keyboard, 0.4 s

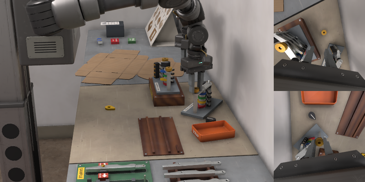R 207 618 1570, 0 100 0, -88 0 -48, 25. L 203 593 1778, 0 100 0, 86 0 -52, 35. Base. Camera 730, -1 37 93, 100 2 0

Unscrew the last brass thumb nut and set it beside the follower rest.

R> a1 q45 x10
